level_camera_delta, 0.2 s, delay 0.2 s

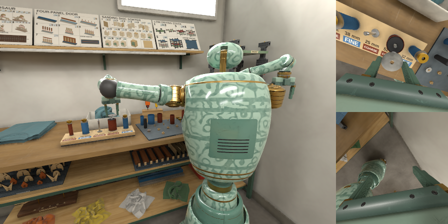R 704 178 1006, 0 100 0, 100 0 -7, 110. L -372 286 1033, -1 100 0, 86 1 51, 57. Base. Camera 445, 0 26 97, 100 1 0

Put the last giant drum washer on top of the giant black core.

R500500500 L489504520500500500485 B500500500
